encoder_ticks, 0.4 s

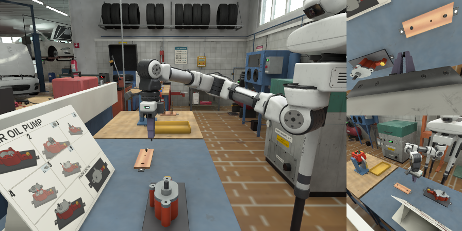R joints 49 101 -77 98 103 -101 -128, 743 7 143, -1 0 -100, -1 -100 0, 8. Torso joints 534. Base. Camera 605 741 383, 8 -97 -23, -100 -8 0
2609,3200,1167,3160,3221,898,589,8,534,0,0,2048

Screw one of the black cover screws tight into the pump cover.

2548,3205,1181,3220,3240,905,505,5,534,0,0,2048
